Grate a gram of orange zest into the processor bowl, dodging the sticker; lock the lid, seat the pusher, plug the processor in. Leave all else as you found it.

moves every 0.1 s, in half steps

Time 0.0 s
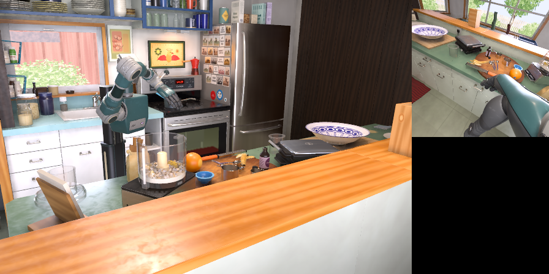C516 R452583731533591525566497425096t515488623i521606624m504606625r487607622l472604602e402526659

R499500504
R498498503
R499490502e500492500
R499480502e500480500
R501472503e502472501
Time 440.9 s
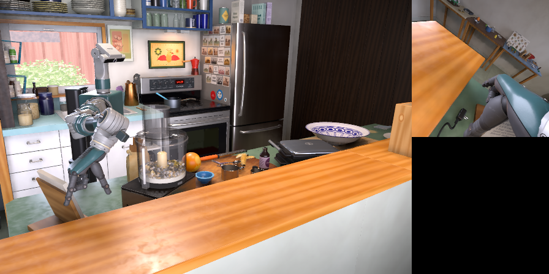C516 R414601458506599491422499438072t515488623i515605624m506544574r490540566l479539560e381568546

R497500505e512500501
Re509500501
hold
hold
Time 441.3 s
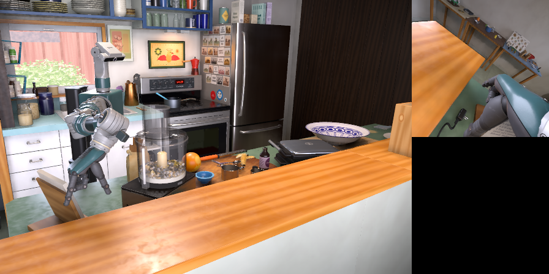C516 R414601458506599491422499438072t515488623i515605624m506544574r490540566l479539560e381568546

hold
hold
hold
hold
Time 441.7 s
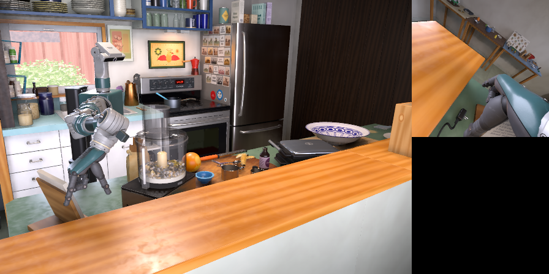C516 R414601458506599491422499438072t515488623i515605624m506544574r490540566l479539560e381568546

hold
hold
hold
hold
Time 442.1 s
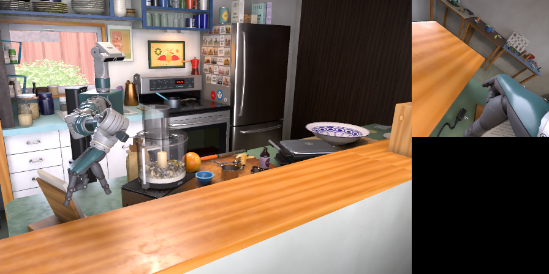C516 R414601458506599491422499438072t515488623i515605624m506544574r490540566l479539560e381568546

hold
hold
hold
hold
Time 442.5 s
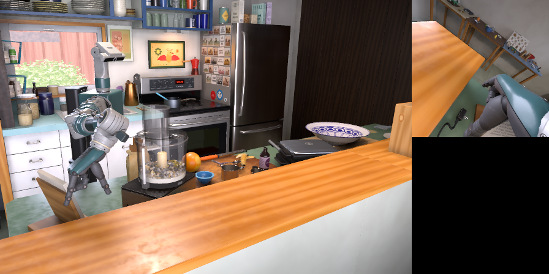C516 R414601458506599491422499438072t515488623i515605624m506544574r490540566l479539560e381568546

hold
hold
hold
hold
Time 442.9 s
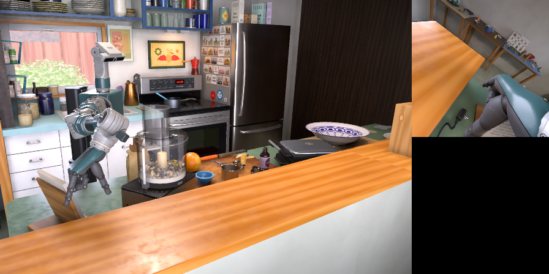C516 R414601458506599491422499438072t515488623i515605624m506544574r490540566l479539560e381568546

hold
hold
hold
hold
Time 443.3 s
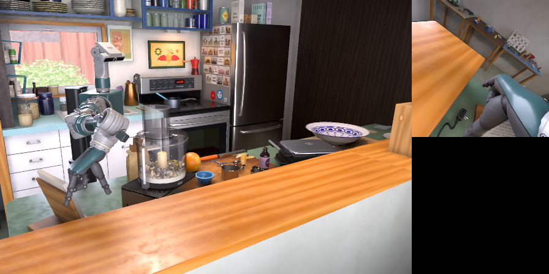C516 R414601458506599491422499438072t515488623i515605624m506544574r490540566l479539560e381568546

hold
hold
hold
hold
